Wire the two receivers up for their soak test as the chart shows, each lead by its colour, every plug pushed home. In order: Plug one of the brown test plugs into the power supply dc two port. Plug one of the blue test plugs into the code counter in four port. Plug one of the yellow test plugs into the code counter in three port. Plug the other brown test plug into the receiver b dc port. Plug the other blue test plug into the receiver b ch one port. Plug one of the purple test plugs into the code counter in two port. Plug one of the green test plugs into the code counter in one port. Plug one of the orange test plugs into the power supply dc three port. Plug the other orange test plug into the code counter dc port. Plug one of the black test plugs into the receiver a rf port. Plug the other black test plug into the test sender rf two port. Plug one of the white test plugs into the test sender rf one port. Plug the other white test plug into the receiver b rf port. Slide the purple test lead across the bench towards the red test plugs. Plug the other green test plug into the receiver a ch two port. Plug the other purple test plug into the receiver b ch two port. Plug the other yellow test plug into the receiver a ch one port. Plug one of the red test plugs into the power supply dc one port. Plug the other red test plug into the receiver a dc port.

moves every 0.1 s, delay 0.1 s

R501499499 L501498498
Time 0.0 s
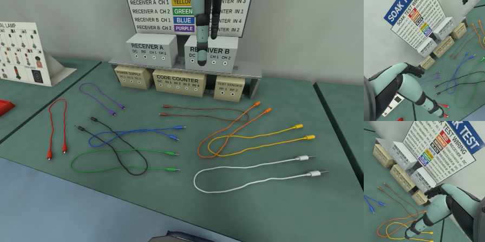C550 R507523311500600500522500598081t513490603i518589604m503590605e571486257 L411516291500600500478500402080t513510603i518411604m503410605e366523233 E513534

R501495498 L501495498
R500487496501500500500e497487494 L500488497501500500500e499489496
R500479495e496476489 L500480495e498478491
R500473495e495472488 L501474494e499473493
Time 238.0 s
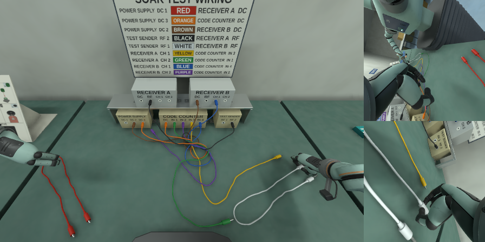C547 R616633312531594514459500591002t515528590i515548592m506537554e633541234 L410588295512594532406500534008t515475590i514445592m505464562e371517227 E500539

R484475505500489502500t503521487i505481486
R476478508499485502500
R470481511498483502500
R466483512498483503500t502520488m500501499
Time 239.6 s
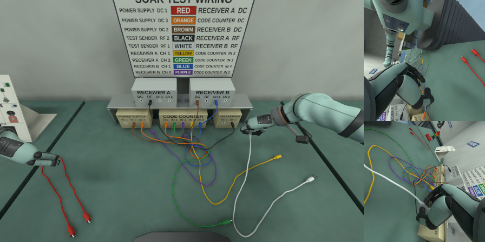C547 R561606333504598519401500517001t515529590i515548592m506538553e625556264 L410588295512594532406500534008t515475590i514445592m505464562e371517226 E500539

R476510515499489501500
R484523515500493500500
R492536515
R497540513
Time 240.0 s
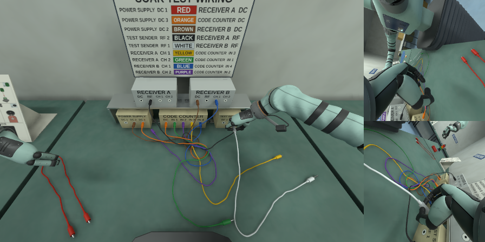C547 R550611340500599517400500499001t515529590i515548592m506538553e616564277 L410587295512594532406500534008t515475590i514445592m505464562e371517226 E500539

R500535512
R501525511
R501515510
R501507507
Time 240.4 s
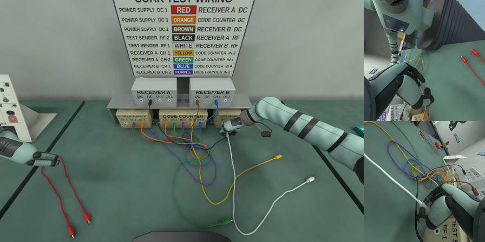C547 R549627346500599517400500499001t515529590i515548592m506538553e609574280 L410587295512594532406500534008t515475590i514445592m505464562e371517226 E500539

R501502503
R501500501
hold
hold
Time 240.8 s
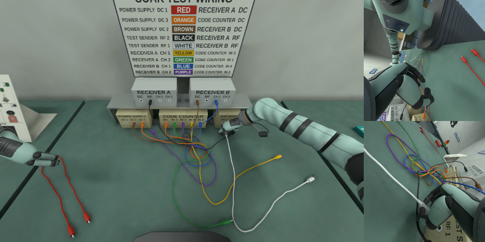C547 R549629349500599517400500499001t515529590i515548592m506538553e607575281 L410587295512594532406500534008t515475590i514445592m505464562e371517226 E500539

R501498500497499500500
R502498502493498500500
R502497504492497500500
R501497504491496499500
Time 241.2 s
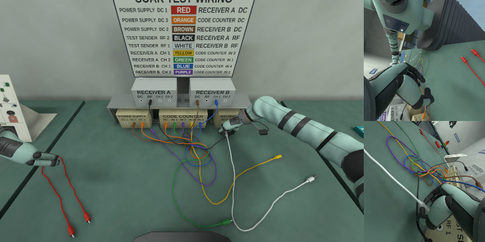C547 R549629349500599512400500498001t515529590i515548592m506538553e605575283 L410587295512594532406500534008t515475590i514445592m505464562e371517226 E500539

R501498504491497499500
R501498504492498499500
R500498504495498499500
R500498505497498500500
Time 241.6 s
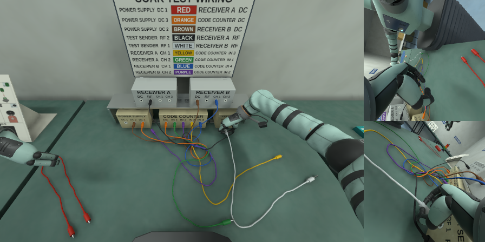C547 R550629351500600498400500493001t515529590i515548592m506538553e598573289 L410587295512594532406500534008t515475590i514445592m505464562e371517226 E500539

R501498505
R500499504
R500498504501501500500
R501498503502502500500
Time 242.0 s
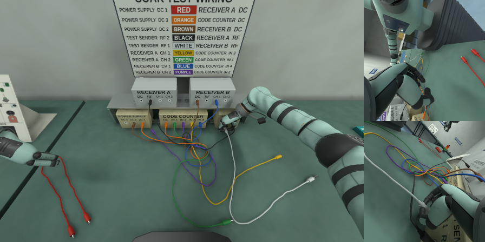C547 R550629353500600495400500491001t515529590i515548592m506538553e594573292 L410587295512594532406500534008t515475590i514445592m505464562e371517226 E500539

R501498502
R501499502501501500500
R501499502501501500500
hold
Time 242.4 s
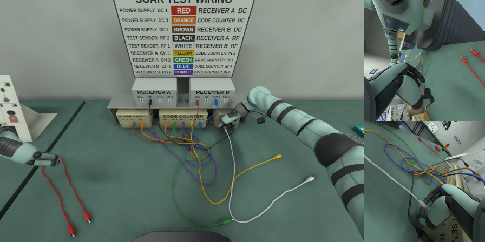C547 R550629355500600497400500493001t515529590i515548592m506538553e594573293 L410587295512594532406500534008t515475590i514445592m505464562e371517227 E500539

hold
hold
hold
R500499497
R500499493
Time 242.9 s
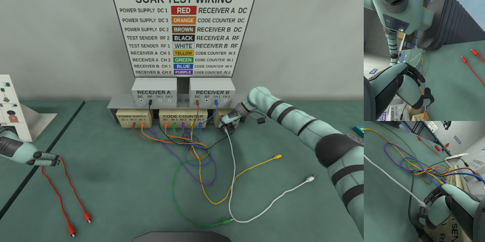C547 R550629355500600498400500493001t515529590i515548592m506538553e594573293 L410587295512594532406500534008t515475590i514445592m505464562e371517227 E500539

R501499490t503519489i505480485
R501498488
R501497490
hold
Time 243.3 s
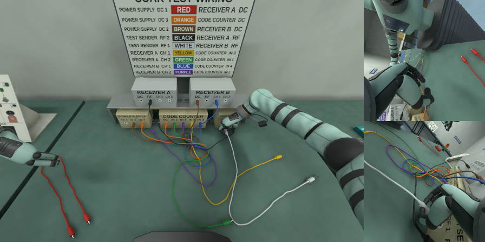C547 R550629350500600498400500493001t515529590i515548592m506538553e598574289 L410587295512594532406500534008t515475590i514445592m505464562e371517226 E500539

hold
hold
R501499500503502500500
R501499500505503500500
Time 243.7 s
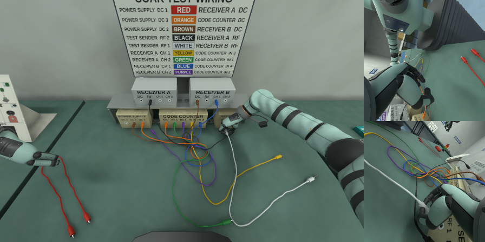C547 R550629350500600498400500493001t515529590i515548592m506538553e599574289 L410587295512594532406500534008t515475590i514445592m505464562e371517226 E500539

R501498501506504500500
R500498502506504501500
R500498503505503501500
R501498504503502500500
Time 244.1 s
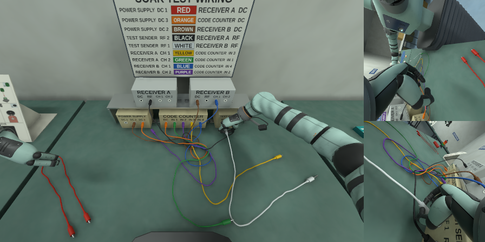C547 R549629352500600507400500500001t515529590i515548592m506538553e602574286 L410587295512594532406500534008t515475590i514445592m505464562e371517226 E500539

R501499505
R500499505
R500498503501501500500
R500498502502501500500
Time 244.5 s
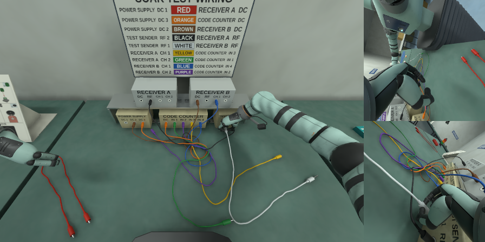C547 R550629354500600509400500501001t515529590i515548592m506538553e601575287 L410587295512594532406500534008t515475590i514445592m505464562e371517226 E500539

R500499501502501500500e499497501
R501499500501501500500
R501498500
hold
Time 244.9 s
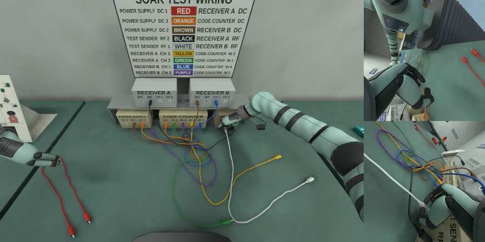C547 R550629355500599511400500503001t515529590i515548592m506538553e601574287 L410588295512594532406500534008t515475590i514445592m505464562e371517226 E500539

hold
hold
R501499501
R501498504
R501498505
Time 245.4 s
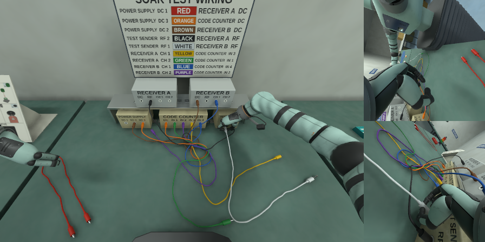C547 R550629356500599511400500502001t514529590i515548592m506538553e601574287 L410588295512594532406500534008t515475590i514445592m505464562e371517226 E500539

R501499505
R501498505501501500500
R501498506
R502499507500499500500
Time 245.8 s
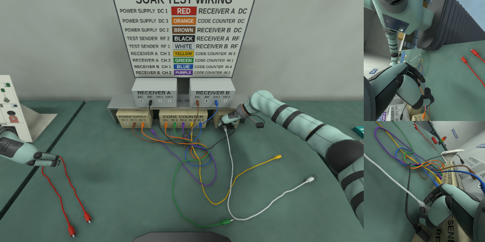C547 R550629358500599511400500503001t515529590i515548592m506538553e599574289 L410588295512594532406500534008t515475590i514445592m505464562e371517227 E500539

R501499507500497500500
R502498507500497500500
R502498508500496500500
R502499509500496500500
